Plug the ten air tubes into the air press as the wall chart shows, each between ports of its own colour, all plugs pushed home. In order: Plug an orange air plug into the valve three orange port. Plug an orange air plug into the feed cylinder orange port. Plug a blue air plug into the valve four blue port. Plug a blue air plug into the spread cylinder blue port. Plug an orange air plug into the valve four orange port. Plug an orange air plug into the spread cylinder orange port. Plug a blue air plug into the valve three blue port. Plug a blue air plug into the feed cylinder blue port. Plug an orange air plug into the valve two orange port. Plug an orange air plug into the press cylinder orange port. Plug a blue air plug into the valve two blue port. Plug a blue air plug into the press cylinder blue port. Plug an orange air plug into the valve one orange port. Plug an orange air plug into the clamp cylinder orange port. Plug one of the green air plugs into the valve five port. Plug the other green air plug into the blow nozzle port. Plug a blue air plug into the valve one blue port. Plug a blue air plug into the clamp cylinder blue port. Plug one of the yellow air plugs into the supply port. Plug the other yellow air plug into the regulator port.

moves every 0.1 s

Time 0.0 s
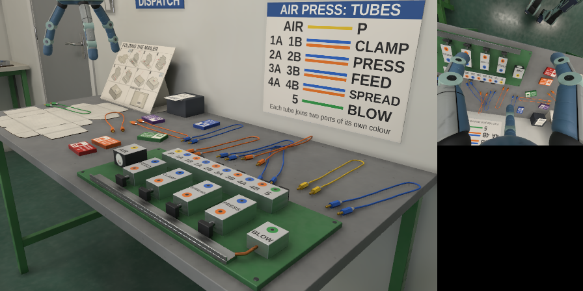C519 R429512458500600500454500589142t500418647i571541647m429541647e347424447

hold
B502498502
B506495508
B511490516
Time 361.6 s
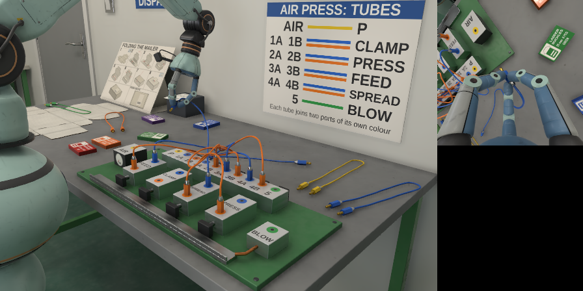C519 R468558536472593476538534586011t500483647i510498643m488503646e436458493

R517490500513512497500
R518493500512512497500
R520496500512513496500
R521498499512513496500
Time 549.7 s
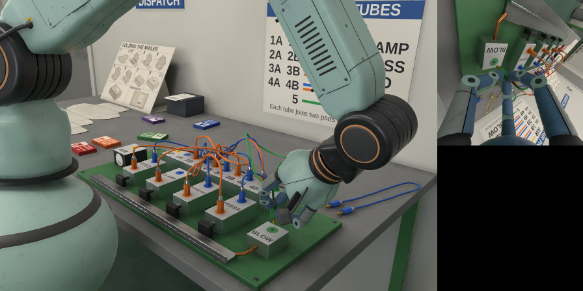C519 R525571398465571561463430561011t500479647i510499645m490499644e498458382

hold
hold
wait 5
R501502500503501502500
R501504500505501503500
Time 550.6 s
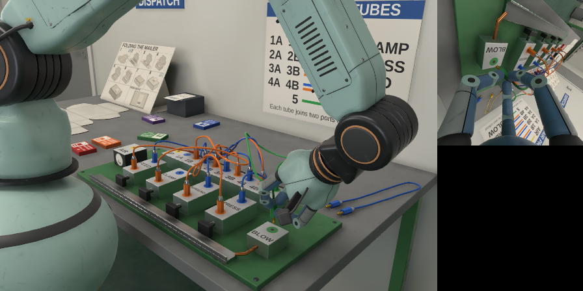C519 R525571398465570562465428560011t500479647i510499645m490499644e499459381

R501505499506500503500
R501504499507500503500
R500505500
R500505500501500501500
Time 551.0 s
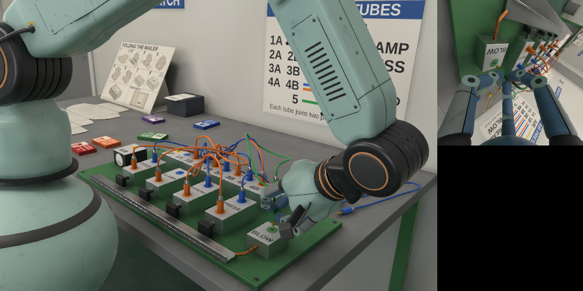C519 R525573398462563568468422554011t500479647i510499645m490499644e502465378

R500505500
R500505500
R500505500498500498500
R500505500495500497500
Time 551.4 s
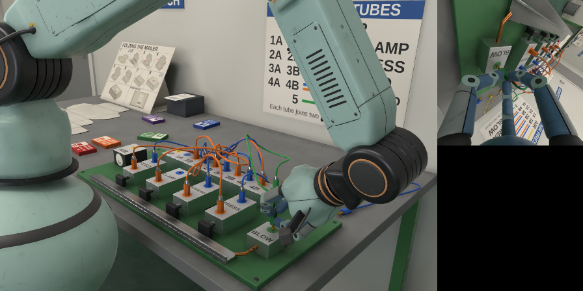C519 R525575398462564567467423555011t500479647i510499645m490499644e502466378

R499504500492500496500
R500503500489500494500
R500504500488500494500
R500504499489500494500
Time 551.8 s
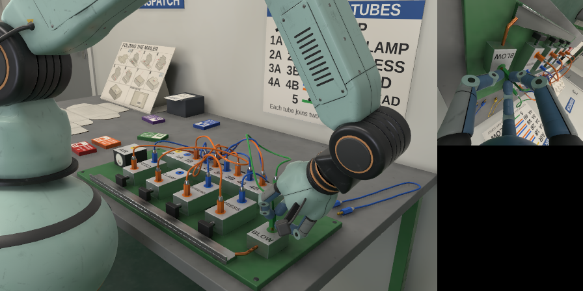C519 R525577398468575557462434565011t500479647i509501645m490501645e499460383

R500506499
R501509499
R501510498499500500500
R501511499i490494494m510494494
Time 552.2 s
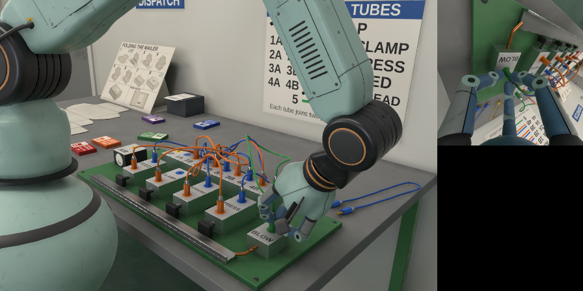C519 R526579397470579553460439568011t500479647i509503645m490503645e499459384

R500509500
R500507500m511494494
Rt500498501
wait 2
R500502500t500498500i495497497m506497497
R501500500t500500499i499500500m501500500
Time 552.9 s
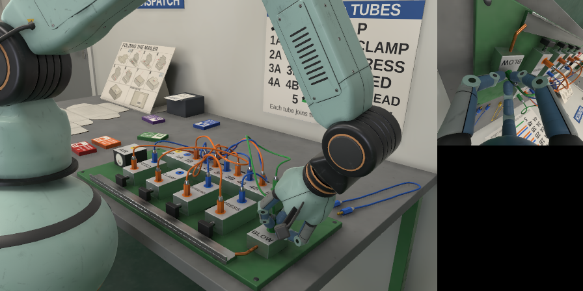C519 R526581397470579553460439569010t500482646i510502645m489502645e499460383

R501499500t500498500i502501500m498501500
R501499499t500496500i504503500m496503500
R501498499t500498501
R501496498t500501500i504503500m496503500
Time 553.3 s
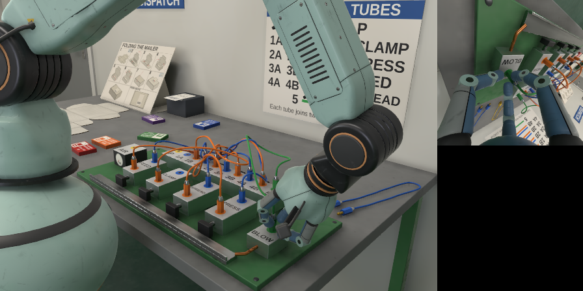C519 R526580397470580553460439569017t500479646i513504645m486503645e499459383

R502491495499500498500t500501501i505505501m495504501
R504488493499501497500i505505501m496505501
R503492495t500499501m497505501
Ri502503500
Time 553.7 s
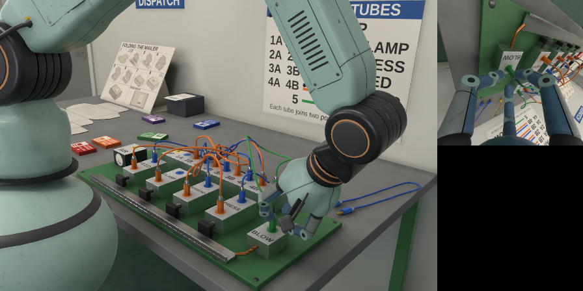C519 R528576395473581552459441570024t500480647i518509646m482508646e497456383

R500500500t500499500
hold
Rm500501500
Rt500491503i508505503m493505503
Rt500475505i524514506m476515506
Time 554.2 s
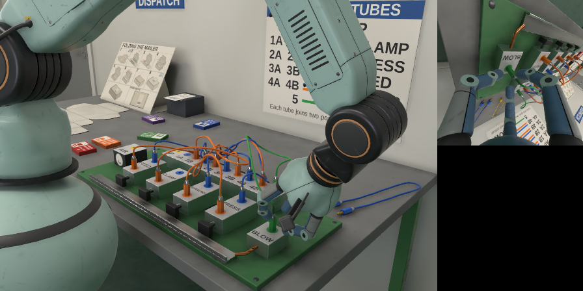C519 R528576395473581552459441570034t500475648i522512648m479512648e497456383

Rt500455504i542524504m460523504
Rt500449498i545526498m457525498
Rt500465495i533519494m467519494
Rt500479495
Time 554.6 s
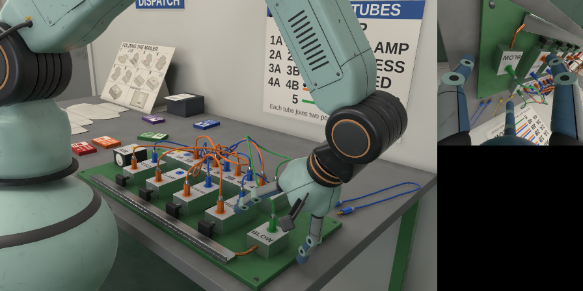C519 R528576395473581552459441570138t500423648i567538648m434538648e497456383

hold
Rt500495499m497502499
hold
R501494497500501499500t500512500i490495500m510495500
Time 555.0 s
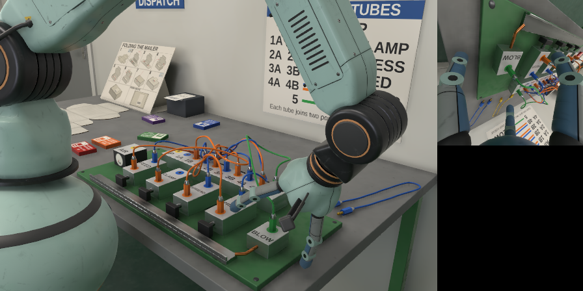C519 R528576394473581552459441570142t500416647i571541646m429541647e497456383

R504483492499502496500t500514500i489494500m511494500
R505475490498504493500i490494500m510494500
R503475493499507490500t500508499i491495499m509495499
R501477496500508487500t500506500i490494500m510494500
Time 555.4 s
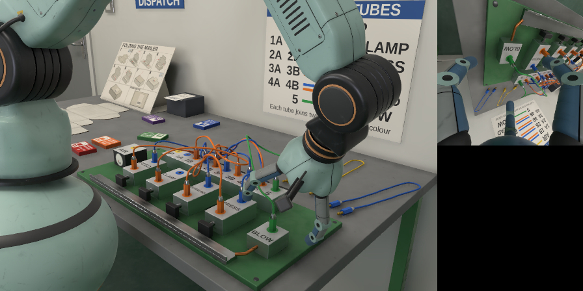C519 R530566391488584553458448574117t500432647i557533647m443533647e490448383

R501478499500508485500t500506500i490494500m510494500
R503481504499507485500t500506500i489494500m510494500
R507485510498506484500t500507500i489494500m510494500
R512489515496505484500t500508500i489494500m510494500
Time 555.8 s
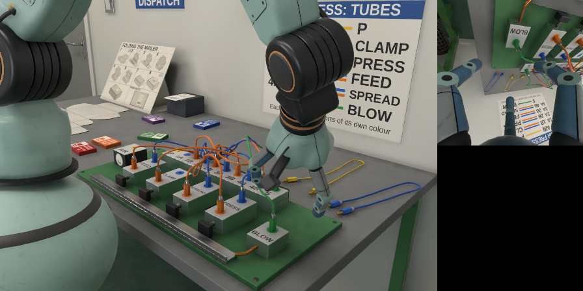C519 R533558393514585551454460580093t500440647i545526646m455526647e478437386

R513492517494503484500t500508500i489494497m510494498
R515494518492502484500t500509500i490494493m510494494
R516496519491502485500t500509500i490494489m510494490
R516497519489502486500t500509500i490494489m511494488
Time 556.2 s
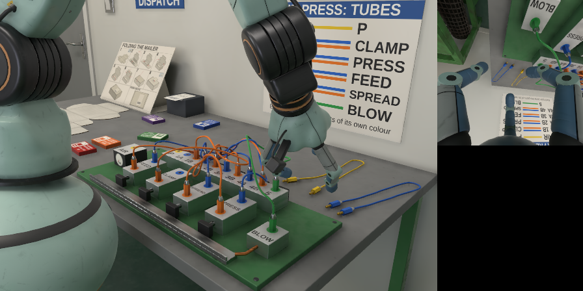C519 R540556401535585539450482585066t500451647i531518638m468519639e472432394

R516498519488501488500t500511494i490494492m510494491
R517499520486500489500t500512491i490494496m510495495
R518499521485500490500t500512488i491495498m509495498
R516499519486500493500t500513490i495497499m505497499
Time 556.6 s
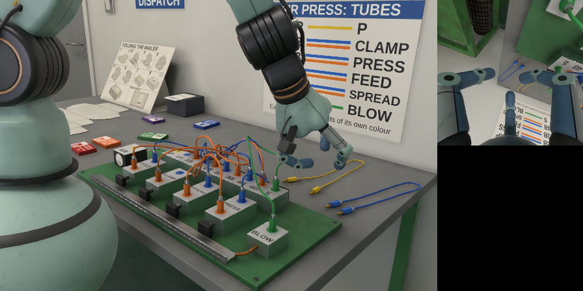C519 R548555410548585521449508586039t500465637i520512632m479512633e469430404

R512499514490500496500t500510494i497498500m504498500
R510500509493500497500t500507497m502499500
R508500508495500498500t500505499
R508500508495501499500t500504500
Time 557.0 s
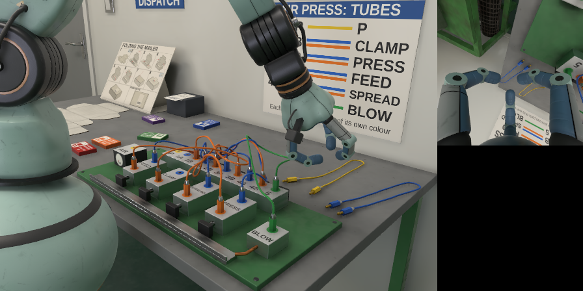C519 R552555414551585511450519585030t500475632i519511633m481511632e469431409

R507500509494501499500t500505500
R507500509494500499500i497499499m502498499
R511500508494501499500t500502500i499500500m500499500
R514500507494502499500i500501500
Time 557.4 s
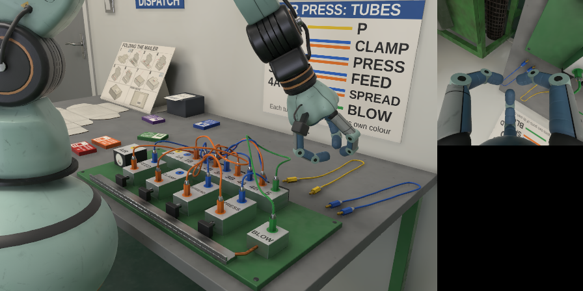C519 R556555417552585503452527583025t500479632i517510632m482510632e471433412

R512500508494501500500i501501500
R508501510495501501500m499501500
R506503512495501503500
R506504511496501504500
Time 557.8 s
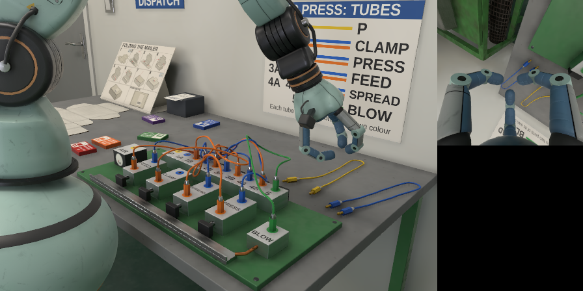C519 R559557422550587495452532582027t500479632i518511632m481511632e473435416

R509504509496502504500
R511505508497502504500
R510505508497502504500
R508506509498502505500
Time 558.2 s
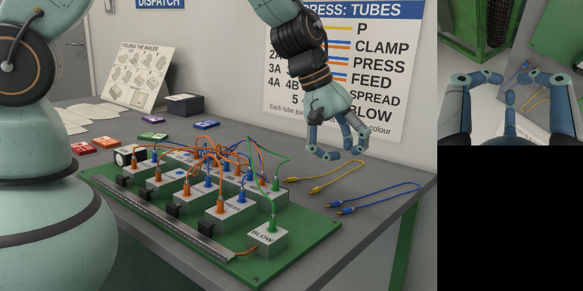C519 R563559425543589489452533582027t500479632i518511632m481511632e478439419

R507506511498502506500
R509510512499503508500
R512518514501504511500
R513524513503504515500
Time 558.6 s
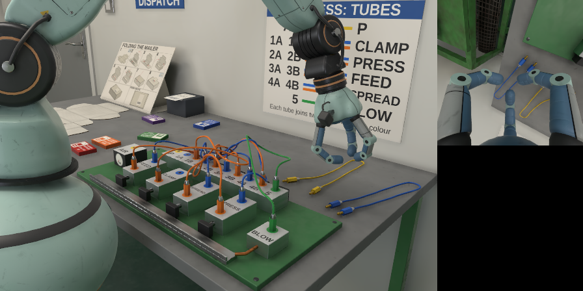C519 R567565431529595487452526584027t500479632i518511632m481511632e485446423

R511526510505504516500
R508527506507503515500
R505528502509503515500
R503527500508502512500
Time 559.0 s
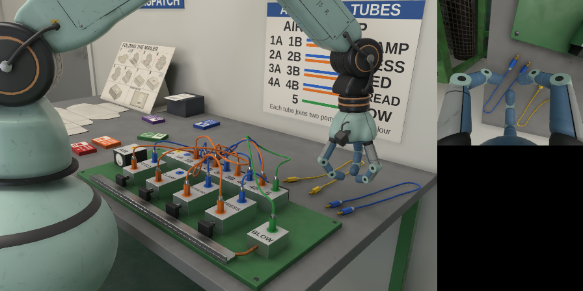C519 R570577434505600497453505588027t500479632i518511632m481511632e498461422

R501526500505501507500
R500521500502501504500
R500510500
hold
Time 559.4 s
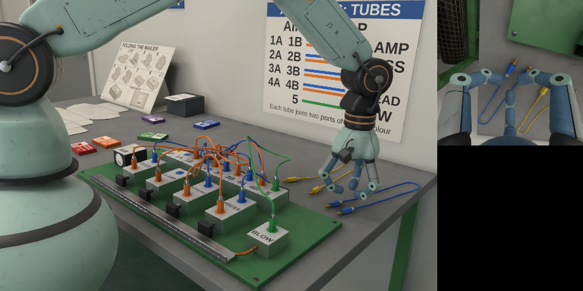C519 R570584434500600500453500588027t500479632i518511632m481511632e503468421

hold
hold
R498509500500499500500
R496518501
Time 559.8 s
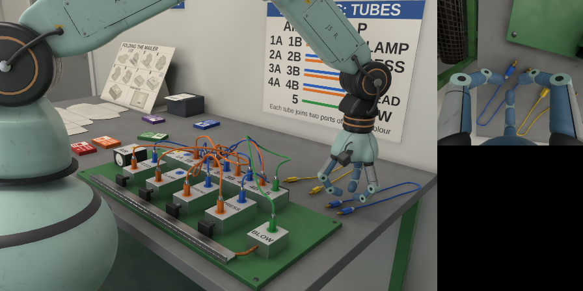C519 R569587434500600500453500588027t500479632i518511632m481511632e503469421

R497520501500498500500
R498517500
R499515500
R500512500
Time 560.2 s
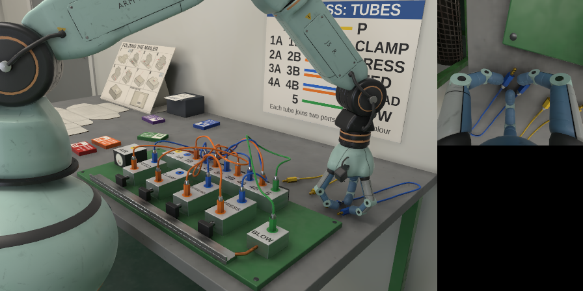C519 R568594434500600500451500587027t500479632i518511632m481511632e505473422

R500510500
R500508500
hold
Rm500500501
Ri500500501
hold
Rt500504501i497497501m504498501
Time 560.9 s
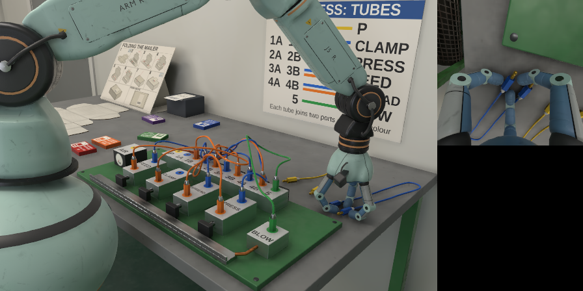C519 R568596434500600500451500587026t500479632i518511632m482511632e506475422

hold
R500503500t500504500i496497500
Rt500504500i496498500m504497500
Rt500499500i500501500m502499500
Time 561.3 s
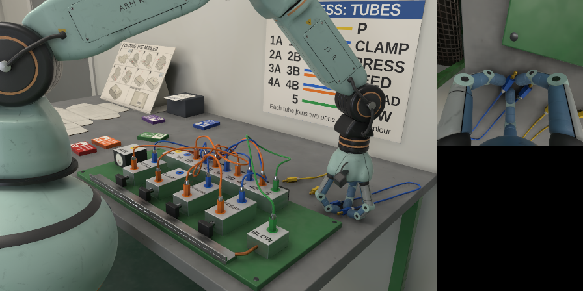C519 R568596434500600500451500587019t500483633i515509633m485509633e506475422

Rt500502499i496498498m504498498
Rt500504497i492496495m507496495
Rt500507495i489494493m510494493
Rt500507496i491494494m509494494
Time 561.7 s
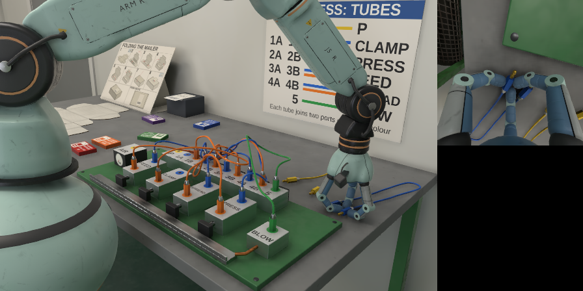C519 R569597434500600500451500587013t500483631i509508629m488509631e506475422

Rt500507497i495495497m508493495
Ri499495499m507493495
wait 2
R499498500
R499494500t500507496i499494499m506492495
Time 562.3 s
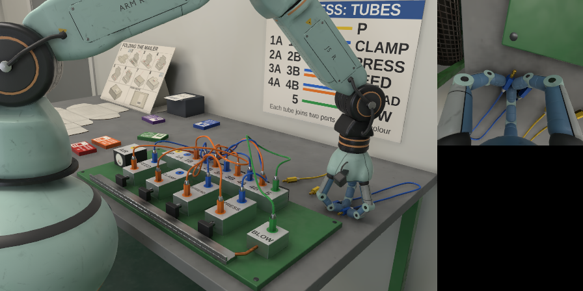C519 R568596434500600500451500587011t500483632i509507629m491508630e506475422

R499489500i496495497m505494496
R499484501
R497477506500502500500
R494471514500504500500t500505497i499497498m501496498
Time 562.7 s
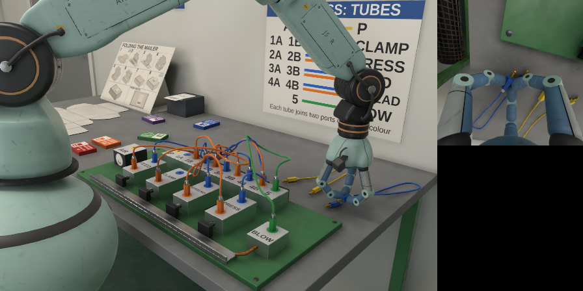C519 R567587436500600500453500588010t500483632i508507629m492508630e503470422

R489466522500506500500t500503498i503499500m497498500
R486464529500508500500
R483464534500509500500
R482465537500509501500
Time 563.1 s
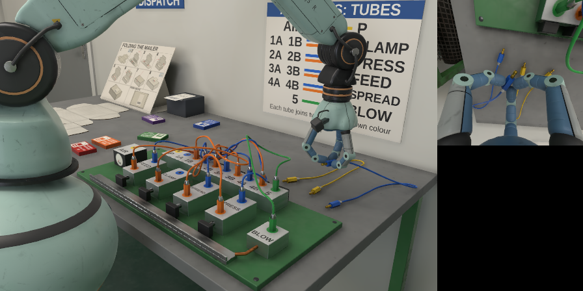C519 R561572450501600500464500593012t500483632i510508630m490508630e495459427

R482467538500510501500
R482469538500510501500t500504499i499497500m501497500
R482469538500510500500
R482469538500511500500
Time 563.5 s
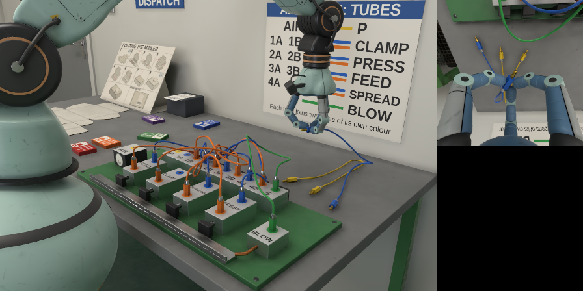C519 R553557467501600500480500598012t500483633i510508631m490508631e486452433

R481469538500511501500
R481469539500511501500
R481470539500512500500
R480472539501512500500
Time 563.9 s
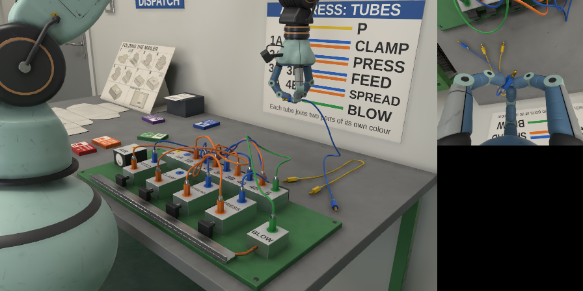C519 R544544484501600499498501600012t500483633i510508631m490508631e478448439

R477476540501511501500
R475481541500511501500
R472489542500512500500
R469497541500512500500
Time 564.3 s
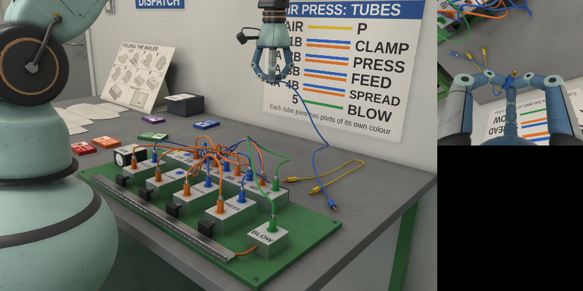C519 R532537502500600499516501599012t500483633i510508631m490508631e472448445

R466506539501512500500
R466515536501512500500
R466524532500512500500
R466530528500511501500
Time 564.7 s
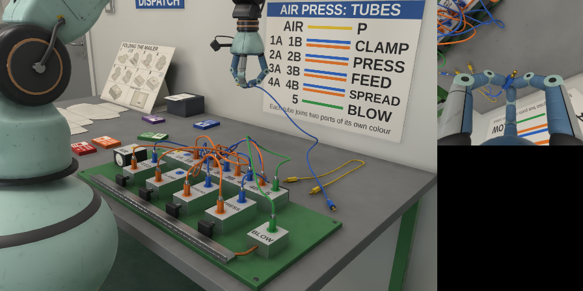C519 R517544518500600499534501594012t500483633i510508631m490508631e467450453

R467533525501511501500
R467536523501511500500
R468536521501511500500
R469536521501511500500
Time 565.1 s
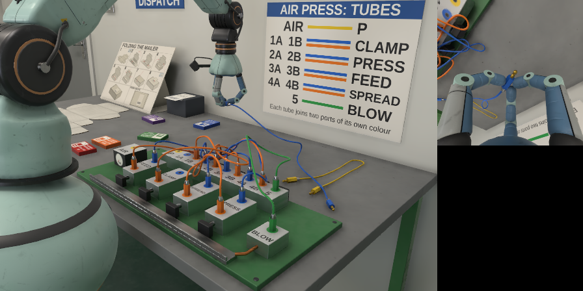C519 R502560528500600500550500587012t500483633i510508631m490508631e463456461

R470537521500510500500
R470538521500509500500
R471539520501509500500
R474537517501508500500
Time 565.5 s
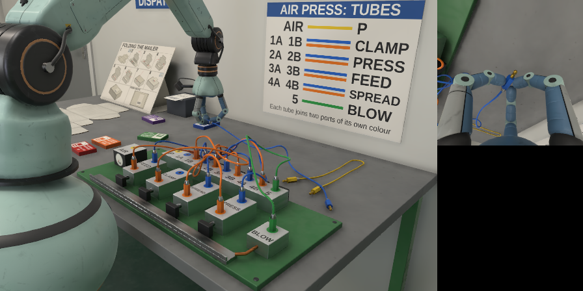C519 R489577537500600500562500579012t500483633i510508631m490508631e460465470

R479534514501507500500
R484529511501506500500
R489525507500504500500t500505498i499497499m502497498
R492521505500503500500
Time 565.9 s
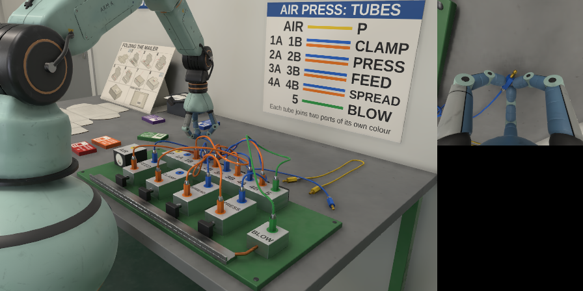C519 R483590541500600499568501574012t500484633i510508631m490508631e457474477

R496518503
R499515501
R500511500501500500500
R500509500
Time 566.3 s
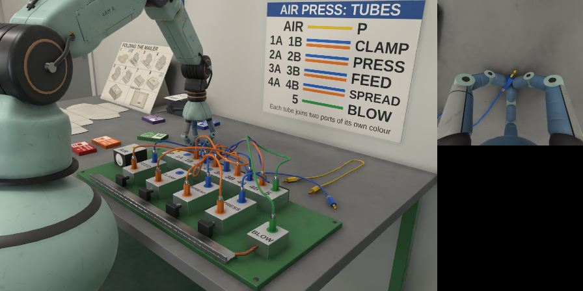C519 R482596542500600500569500573011t500484633i510508631m491508631e458479479

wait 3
Rt500503498m500497499
Rt500500499i503499500m497499500
Rt500496500i507502501m492501501
Rt500495501i509503502m491502502
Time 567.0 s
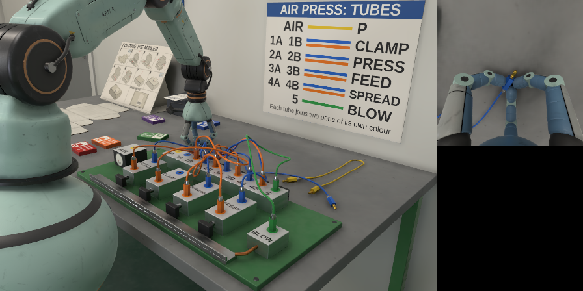C519 R482596542500600500568500573013t500483631i511508630m489508630e458479479

R500503499t500495502i509503503m491503503
Rt500496501i507502502m493502502
Rt500496502i506502502m495502502
hold
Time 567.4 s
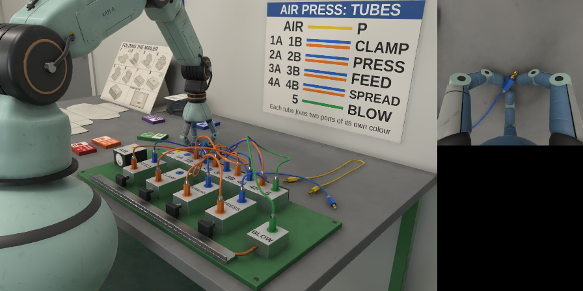C519 R482596542500600500568500573026t500479632i518511632m482510632e458479479

Rt500497502m496502502
hold
R500499500m497501502
R500495500
R500487500t500500499m500501500
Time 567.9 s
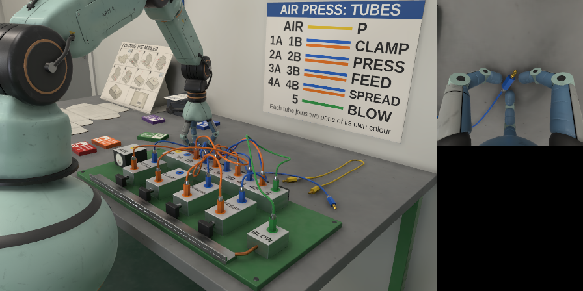C519 R482595542500600500568500573032t500477634i521512633m479511634e458479478

R500478500t500504498i495498498m505498497
R500471500t500501499i499500499m502500499
R500468500t500503499i496498498m504498498
R500474500t500504498i494497497m506496497
